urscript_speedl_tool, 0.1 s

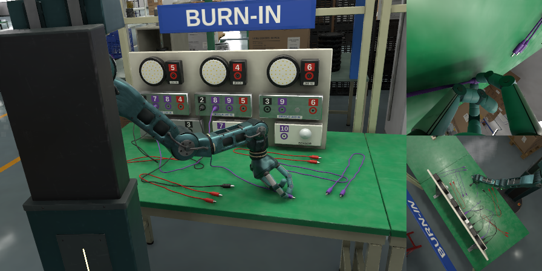R 231 669 1042, 54 70 -46, 54 -71 -46, 20, tips 0 30 106, 11 6 149, -11 6 149. Base. Camera 676, -3 39 92, 100 7 0

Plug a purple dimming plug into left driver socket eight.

speedl(in_tool([-0.007, 0.046, -0.045, 0.00, 0.00, 0.00]), a=5)
rq_move(224)
set_thumb([0.000, 0.000, 0.000])
set_index([0.000, 0.000, 0.000])
set_middle([0.000, 0.000, 0.000])
set_base([0.000, 0.000, 0.00])
